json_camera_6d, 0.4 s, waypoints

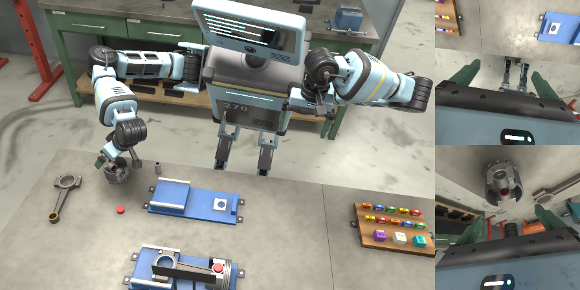R -356 32 1116, -52 35 78, -55 57 -62, 110. L 245 -45 960, -5 72 70, -97 -20 14, 110. Base. Camera 1774, 5 -72 -70
{"right": {"position": [-0.356, 0.032, 1.116], "rotation": [0.654, 0.749, 0.105, -0.549, 0.565, -0.616], "gripper": 0.110}, "left": {"position": [0.245, -0.045, 0.960], "rotation": [-0.240, 0.668, -0.705, -0.969, -0.202, 0.139], "gripper": 0.110}, "base": [0.000, 0.000, 0.000]}

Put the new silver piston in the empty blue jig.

{"right": {"position": [-0.365, 0.092, 1.177], "rotation": [0.647, 0.758, 0.082, -0.571, 0.553, -0.607], "gripper": 0.110}, "left": {"position": [0.245, -0.046, 0.960], "rotation": [-0.240, 0.667, -0.705, -0.969, -0.202, 0.139], "gripper": 0.110}, "base": [0.000, 0.000, 0.000]}
